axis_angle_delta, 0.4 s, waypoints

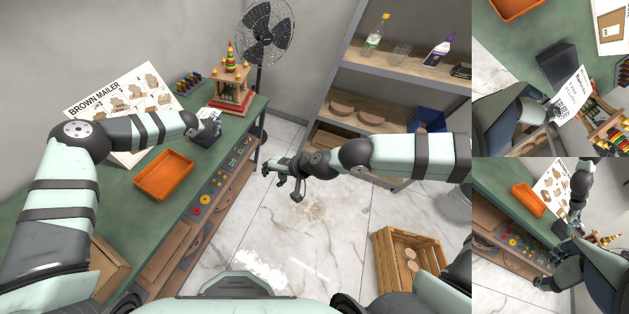R 436 -117 955, 3 5 -100, 70 71 5, 40, tips 13 13 105, 17 65 105, 4 66 105, -10 66 102. L 709 91 977, 99 -16 -1, 1 -1 100, 0, tips 13 -34 104, 17 -42 105, 1 -41 105, -11 -38 103. Base. Head 0 52. Camera 130 -1 1466, 61 0 -79, 0 -100 0

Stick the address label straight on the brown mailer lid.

right position: 0.0 0.0 0.0; gripper: 3.9; thumb: 0.0 0.0 0.0; index: 0.0 0.0 0.0; middle: 0.0 -0.1 0.0; ring: 0.0 0.0 0.0
left position: -5.0 0.8 1.3; rotation: 0.11 -0.64 -0.76 0.4; thumb: 0.1 -1.7 -0.7; index: -0.1 1.5 -0.7; middle: 0.3 0.8 -0.5; ring: 0.0 0.0 0.0
base: 0.0 0.0 0.0
head: 0.0 -0.1
